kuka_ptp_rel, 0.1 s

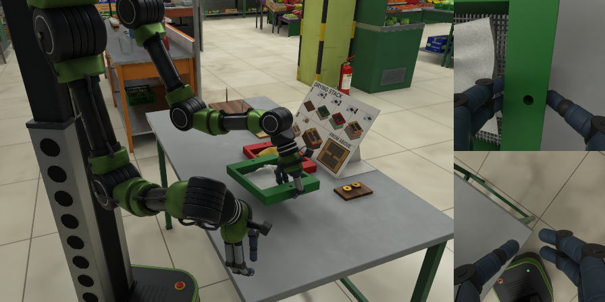R joints 35 8 107 50 -107 89, 503 -395 150, 26 0 -97, -33 -94 -9, 22, tips 0 -20 146, 12 19 146, -12 19 147. L joints -28 24 82 7 -73 148, 602 -32 113, 6 22 -97, 57 -81 -15, 38, tips 0 26 143, 12 -30 147, -12 -29 147. Torso joints 695. Base. Camera 544 -994 746, -13 88 -46, 99 14 -1

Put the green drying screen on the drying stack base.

R: PTP_REL {A1 0.03, A2 0.07, A3 -0.09, A4 0.00, A5 -0.01, A6 -0.03}
R: GRIP(22.7)
L: PTP_REL {A1 1.90, A2 -1.68, A3 3.52, A4 0.91, A5 -2.10, A6 -1.50}
L: GRIP(23.3)
